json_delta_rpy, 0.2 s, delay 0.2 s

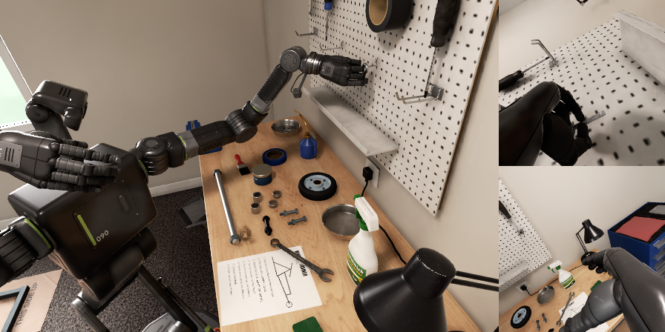R 285 -52 563, 10 82 -56, 99 -12 1, 96, tips 15 -12 123, 21 106 124, 4 106 125, -13 107 122, -28 104 102. L 537 657 466, 69 68 -25, -70 71 0, 0, tips 18 -37 106, 19 -55 108, 6 -45 63, -10 -43 56, -22 -42 51. Camera 795 -272 821, -52 65 -56, 83 55 -13

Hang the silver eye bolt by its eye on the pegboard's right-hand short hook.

{"left": {"grip": 0.08, "thumb": {"thumb_x": 0.0, "thumb_y": 4.0, "thumb_z": -0.1}, "index": {"index_x": -1.0, "index_y": -5.6, "index_z": -0.1}, "middle": {"middle_x": 0.0, "middle_y": 1.0, "middle_z": 5.1}, "ring": {"ring_x": 0.1, "ring_y": 1.3, "ring_z": 3.1}, "little": {"little_x": -0.4, "little_y": 1.0, "little_z": 2.6}}}
